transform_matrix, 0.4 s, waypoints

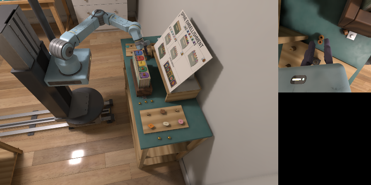R 609 52 844, 33 -47 -82, -82 -58 1, 26. Base. Camera 459 -832 1670, 8 55 -83, 99 -9 4
matrix: 0.475 -0.817 0.327 0.609 -0.665 -0.576 -0.475 0.052 0.576 0.008 -0.817 0.844; gripper: 0.026
base: 0.000 0.000 0.000

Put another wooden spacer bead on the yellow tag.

matrix: 0.472 -0.817 0.332 0.619 -0.668 -0.577 -0.470 0.041 0.575 0.000 -0.818 0.818
